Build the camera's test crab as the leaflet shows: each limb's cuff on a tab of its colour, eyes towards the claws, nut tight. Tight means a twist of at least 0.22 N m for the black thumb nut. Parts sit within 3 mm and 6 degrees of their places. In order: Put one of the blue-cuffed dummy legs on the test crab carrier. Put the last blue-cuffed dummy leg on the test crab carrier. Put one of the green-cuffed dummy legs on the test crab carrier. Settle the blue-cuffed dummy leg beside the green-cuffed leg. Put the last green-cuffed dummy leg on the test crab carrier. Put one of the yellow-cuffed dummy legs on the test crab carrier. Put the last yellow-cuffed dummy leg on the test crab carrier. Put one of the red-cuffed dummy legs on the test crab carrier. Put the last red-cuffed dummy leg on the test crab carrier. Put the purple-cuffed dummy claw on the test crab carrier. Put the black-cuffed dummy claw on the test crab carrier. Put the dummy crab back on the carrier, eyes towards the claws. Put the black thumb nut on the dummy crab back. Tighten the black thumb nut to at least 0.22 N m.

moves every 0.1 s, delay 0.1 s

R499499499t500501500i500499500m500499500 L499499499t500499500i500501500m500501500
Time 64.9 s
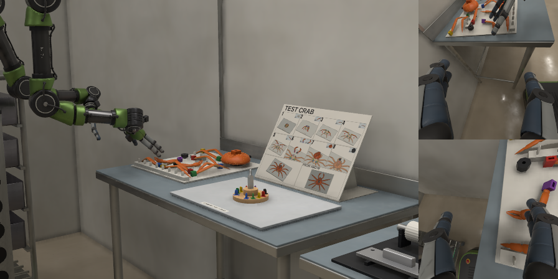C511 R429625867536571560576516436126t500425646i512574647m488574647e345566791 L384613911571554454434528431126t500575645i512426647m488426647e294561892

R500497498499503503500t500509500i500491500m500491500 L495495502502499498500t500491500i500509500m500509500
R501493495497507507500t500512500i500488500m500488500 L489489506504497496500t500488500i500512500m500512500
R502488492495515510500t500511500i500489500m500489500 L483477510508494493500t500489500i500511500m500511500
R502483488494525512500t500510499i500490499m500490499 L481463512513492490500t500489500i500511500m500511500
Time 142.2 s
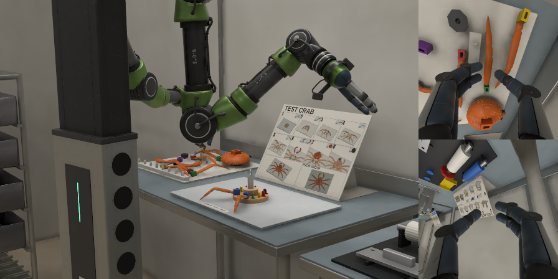C511 R598554627571571494501506600025t500479645i512520647m488521647e489566654 L491622871508599515574484565021t500520645i512482646m488482647e435551776

L501504500499500500500
L502510501
L503515501
L502518501
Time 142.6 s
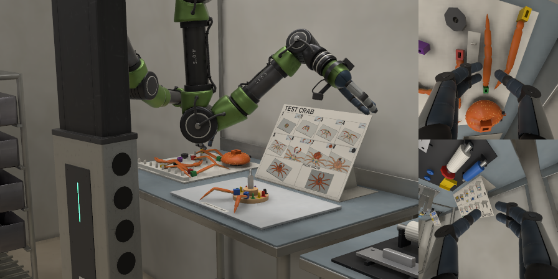C511 R599554627571571494501506600025t500479645i512520647m488521647e489566653 L491624872508599515574484566021t500520645i512482646m488482647e435551777

L502517502
L501514501
L500509500
hold
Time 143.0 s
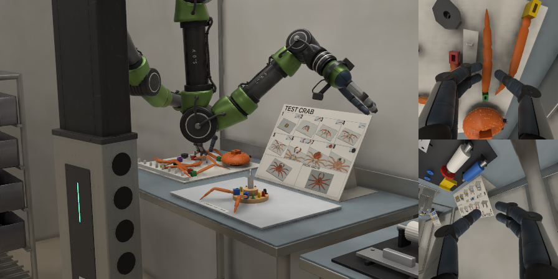C511 R599554627571571494501506600025t500479645i512520647m488521647e489566653 L492630873508599514574485566021t500520645i512482646m488482647e437548781

hold
Lt500496500i500504500m500505500
Lt500495500i500505500
Lm500505500
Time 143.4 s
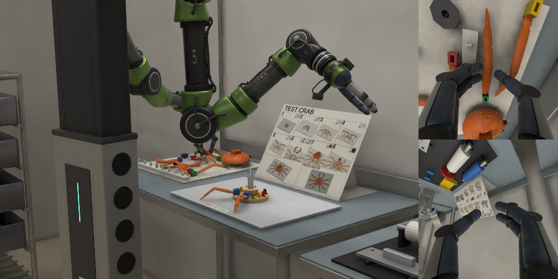C511 R599554627571571494501506600025t500479645i512520647m488521647e489566654 L492631873508599514574484566018t500518645i512483647m488483647e437548781

Lt500495500i500505500m500506500
Lt500496499i500503499m500504499
Lt500489495i500509496m500509496
Lt500481491i500515494m500515493
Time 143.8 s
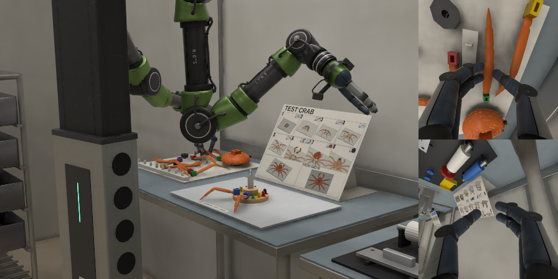C511 R599554627571571494501506600025t500479645i512520647m488521647e489566653 L492631873508599514574484566013t500516646i512485647m488486647e437548781

Lt500480490i500516493m500516492
Li500517493m500518492
hold
hold
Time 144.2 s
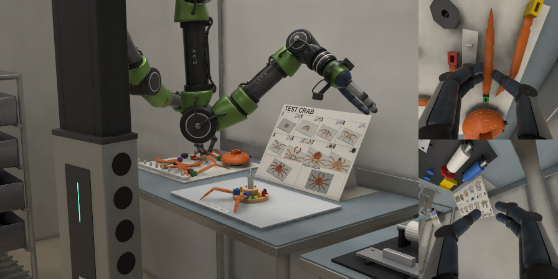C511 R599554627571571494501506600025t500479645i512520647m488521647e489566653 L492631873508599514574484566010t500513644i512486646m488486647e437548781

hold
L499488500
L499476498500501500500
L499461492502510500500
L500453482504520501500
L500456469509531502500
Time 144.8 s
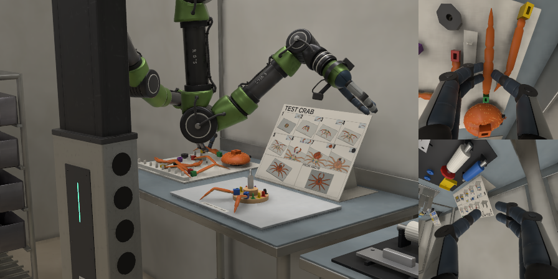C511 R599554627571571494501506600025t500479645i512520647m488521647e489566653 L492625872508599515575484564010t500513644i512486646m488486647e436550778

L501465458513539502500
L501478451517543501500
L501486449520545501500
L501493450522546502500
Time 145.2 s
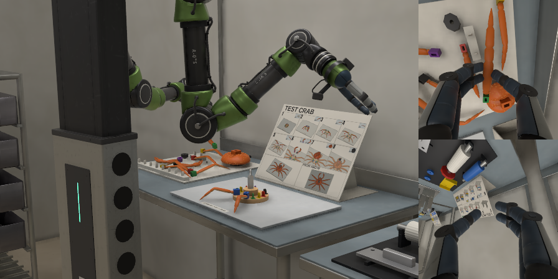C511 R598554627571571494502506600025t500479645i512520647m488521647e489566653 L493612861513596523594480527010t500513644i512486646m488486647e429558766

L501496452523546503500
L502498454523545505500
L502499455524544506500
L502499456524544508500t500483493
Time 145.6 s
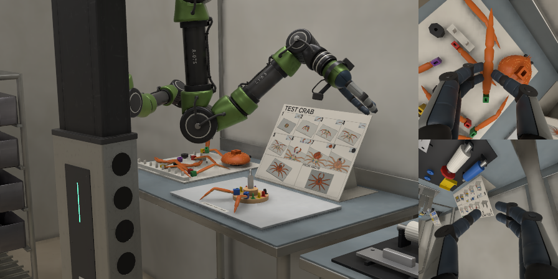C511 R599554627571571494501506600025t500479645i512520647m488521647e490566653 L494610845526589538595485472010t500513644i512486646m488486647e422563752

L501500457524544510500
L501500458524543512500
L500501459524543514500
L501500460523542516500
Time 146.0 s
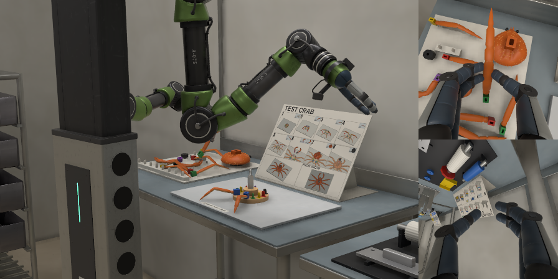C511 R599554627571571494501506600025t500479645i512520647m488521647e490566653 L495610831538580546569509428010t500513644i512486646m488486647e418565743

L501500460523542517500
L501499461521542519500
L501499461521542520500
L501499462520542521500
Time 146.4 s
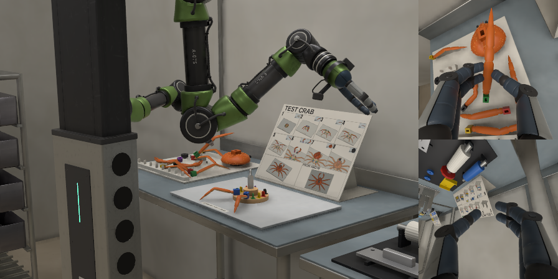C511 R599554627571571494501506600025t500479645i512520647m488521647e490566653 L496610818546576547524540412010t500513644i512486646m488486647e416566737

L501500462520542521500
L501499463520542521500
L501499462520542520500
L501499462520542519500
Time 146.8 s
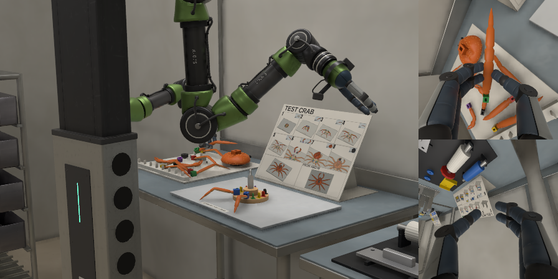C511 R599554627571571494501506600025t500479645i512520647m488521647e490566653 L496610805549577542470560426010t500513644i512486646m488486647e414566734

L501499462520542518500
L501499462521542518500
L501499462521543517500
L501499462520543517500
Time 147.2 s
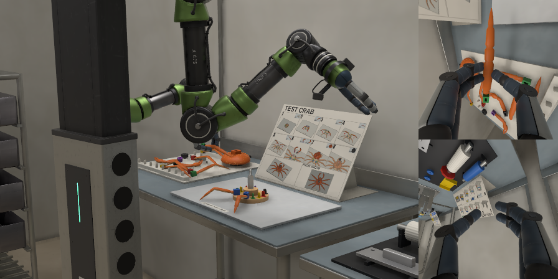C511 R599554627571571494501506600025t500479645i512520647m488521647e490566653 L497610792551578536429562466010t500513644i512486646m488486647e410566731

L501499462518544518500
L501499462517544519500
L501499462516544519500
L502499462514544519500i500518492
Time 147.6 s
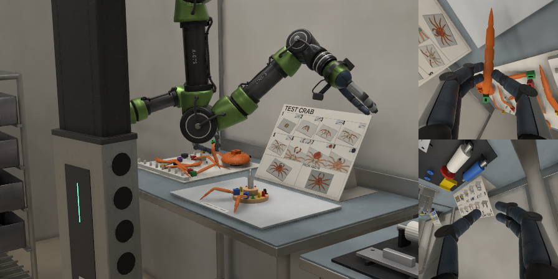C511 R599554627571571494501506600025t500479645i512520647m488521647e490566653 L498610779550582527413546519010t500513644i512486646m488486647e406566729

L502499461513545520500
L502499460511545520500
L501499459510546520500
L502499459508546520500
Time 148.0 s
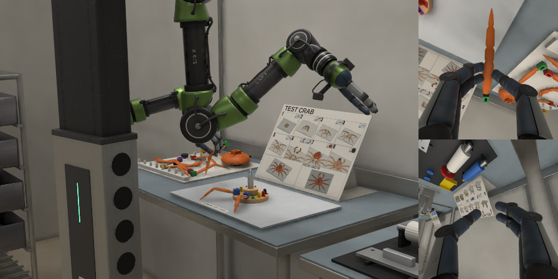C511 R599554627571571494501506600025t500479645i512520647m488521647e490566653 L499609766541589517429520567010t500513644i512486646m488487647e404566730

L502499458507546520500
L503500456505546519500
L503501453504546519500
L503503451503546518500
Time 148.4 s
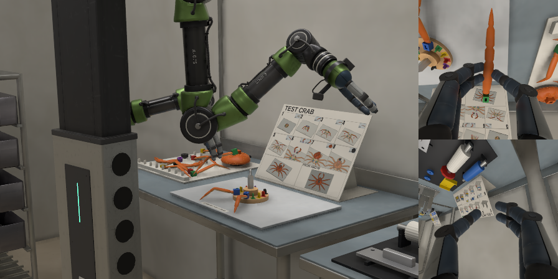C511 R599554627571571494501506600025t500479645i512520647m488521647e490566653 L500610752525596507471501596010t500513644i512486646m488487647e405566732

L503506449503545516500
L502514453502541512500
L502521460501536509500
L500527473500524505500
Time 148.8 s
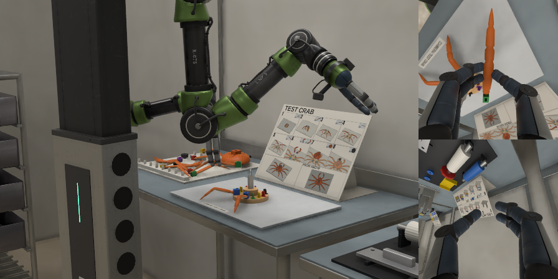C511 R599554627571571494501506600025t500479645i512520647m488521647e490566653 L501612735508600502523496597010t500513644i512486646m488487647e408566732

L499527485499514502500
L499520494
hold
Lt500483493m500519491
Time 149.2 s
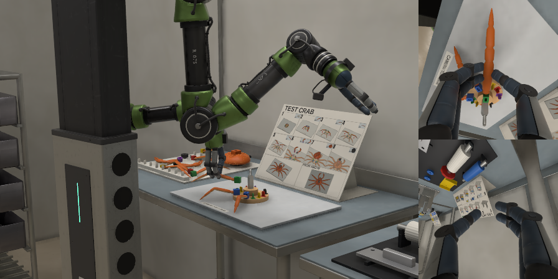C511 R599554627571571494501506600025t500479645i512520647m488521647e490566653 L501620728503600501544498590010t500513644i512486646m488487647e408566732

hold
hold
hold
hold
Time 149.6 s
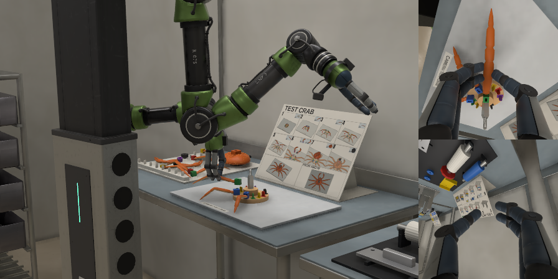C511 R599554627571571494501506600025t500479645i512520647m488521647e490566653 L502621728504600500544498590010t500514645i512487646m488487646e408566732

L498499500
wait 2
L498501500501500500500
L497503501502500500500
L497505501503500500500
L497506501503500500500
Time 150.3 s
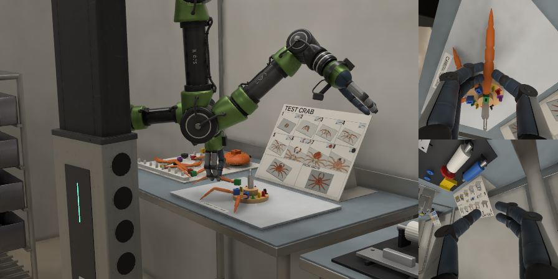C511 R599554627571571494501506600025t500479645i512520647m488521647e490566653 L501622728504600501544497590010t500514645i512487646m488487646e408566733

L498507500
L498507500
L499507500
L499507500
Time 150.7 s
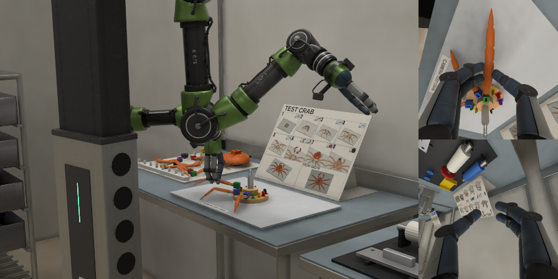C511 R599554627571571494501506600025t500479645i512520647m488521647e490566653 L501624728503600504544495590010t500514645i512487646m488487646e408566733

L499507500
L499507500
L498507500
L498507500
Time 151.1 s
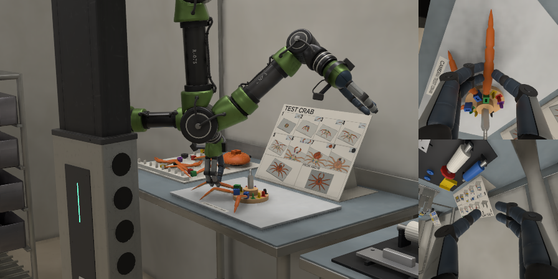C511 R599554627571571494501506600025t500479645i512520647m488521647e490566653 L501627728503600504544495590010t500514645i512487646m488487646e408566733

L498505500
hold
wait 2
Lt500489496i500512495m500512495
Lt500497499i500503499m500503499
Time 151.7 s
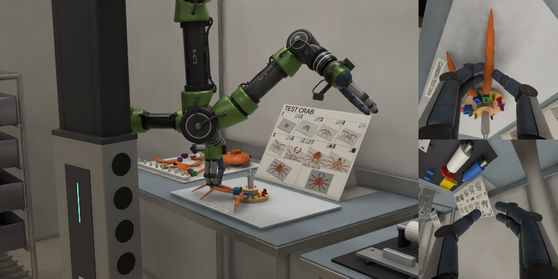C511 R599554627571571494501506600025t500479645i512520647m488521647e490566653 L501628728504600504544495590010t500514645i512487646m488487646e408566733

Lt500501500i500499500m500499500
Lt500502500i500498500m500498500
Lt500503500i500497500m500497500
Lt500505500i500495500m500495500
Lt500505500m500495500
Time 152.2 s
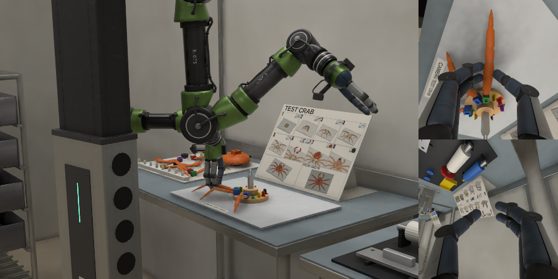C511 R599554627571571494501506600025t500479645i512520647m488521647e490566653 L501629728503600504544495590015t500517645i512484647m488484647e408566733

Lt500503500
hold
hold
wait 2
L499489499500499500500
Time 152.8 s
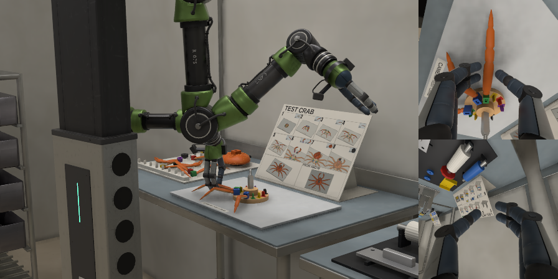C511 R599554627571571494501506600025t500479645i512520647m488521647e490566653 L501629728503600504544495590024t500521645i512480647m488480647e408566733

L499480499500496499500
L499477498499485494500
L498482498497473489500
L497488497493464483500
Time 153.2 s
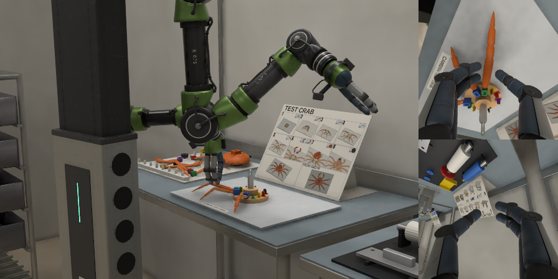C511 R599554627571571494501506600025t500479645i512520647m488521647e490566653 L501623728507600503535494593024t500521645i512480647m488480647e408566733

L497491497490460478500
L496493497487459476500
L496493497484460476500
L497494497481460477500
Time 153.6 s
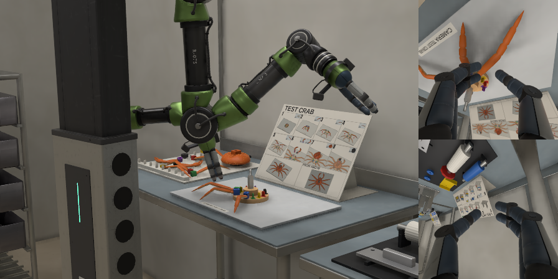C511 R599554627571571494501506600025t500479645i512520647m488521647e490566653 L501620727530595500490503599024t500521645i512480647m488480647e404566734

L498495497478460479500
L498495497476460482500
L499495496473460486500
L499495495472460491500
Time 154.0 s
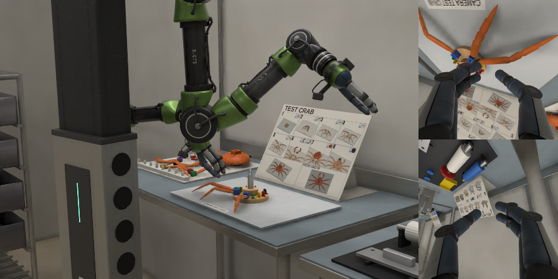C511 R599554627571571494501506600025t500479645i512520647m488521647e490566653 L501618725553585497451533581024t500521645i512480647m488480647e397565736

L500496495470460496500
L500496495470460500500
L501497494469460502500
L501497494469461503500
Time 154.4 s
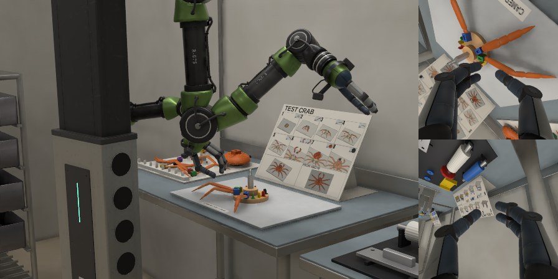C511 R599554627571571494501506600025t500479645i512520647m488521647e490566653 L501617724559580496426557535024t500521645i512480647m488480647e396565734

L501497494469461503500
L501497494470460505500
L501497493471460507500
L501498493473460511500
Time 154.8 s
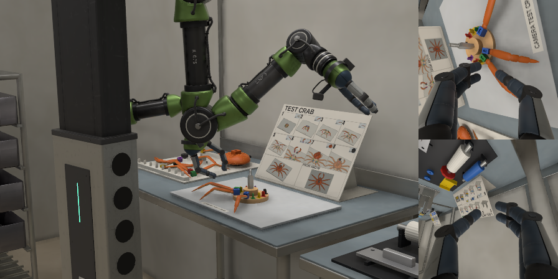C511 R599554627571571494501506600025t500479645i512520647m488521647e490566653 L502616722559581495420556478024t500521645i512480647m488480647e397565732

L501499493475460515500
L502499493479460520500
L503498493483460523500
L503498493487460526500
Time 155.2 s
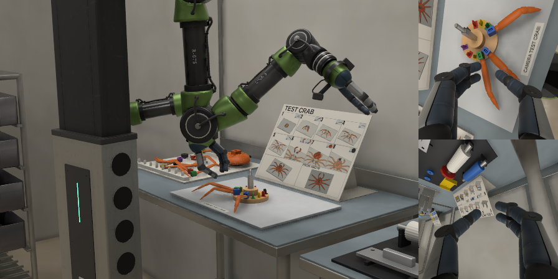C511 R599554627571571494501506600025t500479645i512520647m488521647e490566653 L503616719546589496435530431024t500521645i512480647m488480647e401565731

L503499492491459527500
L503500492495459528500
L503501491498459527500
L503502492500461524500
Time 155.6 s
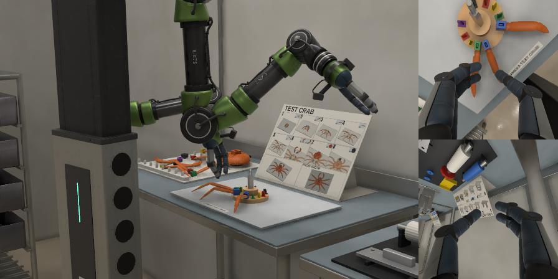C511 R599554627571571494501506600025t500479645i512520647m488521647e490566653 L504616717517599501469507405024t500521645i512480647m488480647e412566732

L502504492502465519500
L500509493502474512500
L499514495501484506500
L498512497
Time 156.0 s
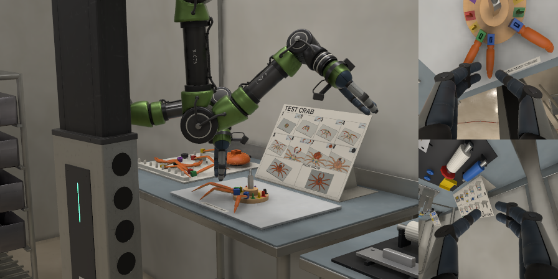C511 R599554627571571494501506600025t500479645i512520647m488521647e490566653 L504618714494600505505505400024t500521645i512480647m488480647e420566731

L498506499500497500500
hold
L499500500
hold
hold
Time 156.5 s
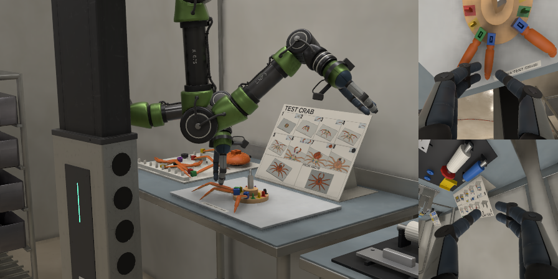C511 R599554627571571494501506600025t500479645i512520647m488521647e490566653 L504621714493600505510505401024t500521645i512480647m488480647e420566731

L498508499500500499500
L497515499
L496521500
L497520501
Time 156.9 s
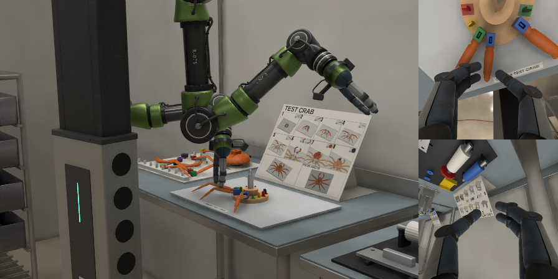C511 R599554627571571494501506600025t500479645i512520647m488521647e490566653 L504624714493600505510505401024t500521645i512480647m488480647e419566731

L497514501
hold
L498502500
Lt500497501i500504500m500505500
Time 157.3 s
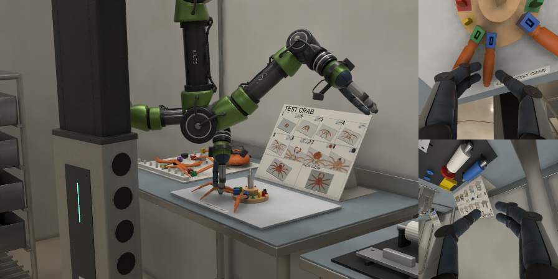C511 R599554627571571494501506600025t500479645i512520647m488521647e490566653 L503628714494600505510505401024t500521645i512480647m488480647e419566731

Lt500496501i500505500
Lt500496500i500505500m500505500
Lt500494500i500505500m500505500
Lt500494500i500505500m500505500
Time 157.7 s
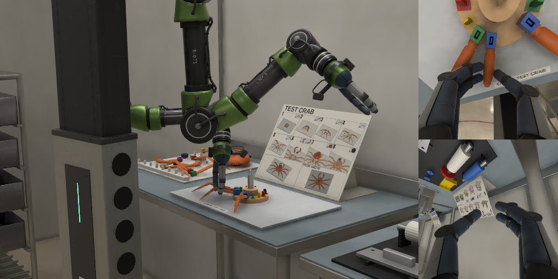C511 R599554627571571494501506600025t500479645i512520647m488521647e490566653 L503628714494600505510505401016t500517646i512484647m488484647e419566731

Lt500495500i500501500m500505500
Lt500496498i500504498m500504498
Lt500488494i500510496m500510496
Lt500481490i500516493m500515493
Lt500479490i500517493m500516493
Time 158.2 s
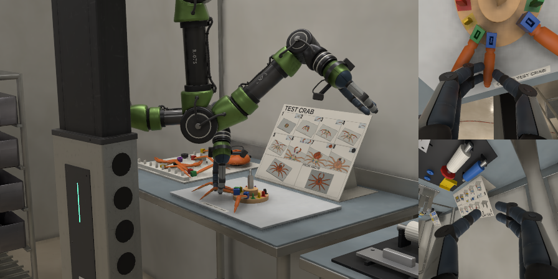C511 R599554627571571494501506600025t500479645i512520647m488521647e490566653 L503628714494600505510505401011t500514645i512486647m488487647e419566731

Lt500480490m500517492
Li500517493
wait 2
L499500501501503499500
L498501502501507499500
L498501503501508499500
